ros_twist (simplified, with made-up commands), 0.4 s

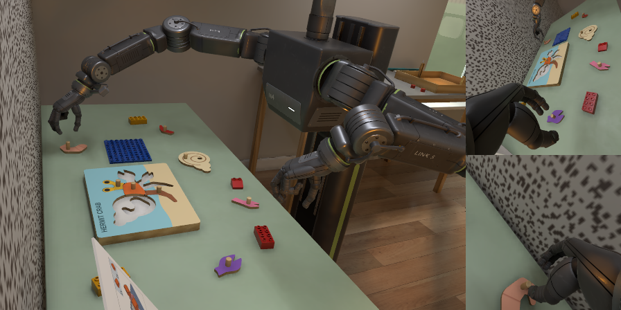R 684 -280 78, 0 1 -100, 96 26 1, 35, tips 13 16 104, 20 63 105, 6 63 105, -8 34 55, -18 33 50. L 299 373 182, 0 0 -100, -72 70 0, 35, tips 13 -16 105, 20 -63 105, 5 -63 105, -8 -34 55, -18 -33 49. Base. Camera 720 911 573, -41 -81 -42, -91 40 12

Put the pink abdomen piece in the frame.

right_twist: {linear: {x: -0.001, y: -0.002, z: -0.001}, angular: {x: -0.01, y: 0.02, z: -0.01}}
right_gripper: {position: 0.035}
right_thumb: {thumb_x: 0.000, thumb_y: 0.000, thumb_z: 0.000}
right_index: {index_x: 0.000, index_y: 0.000, index_z: 0.000}
right_middle: {middle_x: 0.000, middle_y: 0.000, middle_z: 0.000}
right_ring: {ring_x: 0.000, ring_y: 0.000, ring_z: 0.000}
right_little: {little_x: 0.000, little_y: 0.000, little_z: 0.000}
left_twist: {linear: {x: 0.000, y: 0.000, z: 0.000}, angular: {x: 0.00, y: 0.00, z: 0.00}}
left_gripper: {position: 0.034}
left_thumb: {thumb_x: 0.000, thumb_y: 0.000, thumb_z: 0.000}
left_index: {index_x: 0.000, index_y: 0.000, index_z: 0.000}
left_middle: {middle_x: 0.000, middle_y: 0.000, middle_z: 0.000}
left_ring: {ring_x: 0.000, ring_y: 0.000, ring_z: 0.000}
left_little: {little_x: 0.000, little_y: 0.000, little_z: 0.000}
cmd_vel: {linear: {x: 0.000, y: 0.000}, angular: {z: 0.000}}
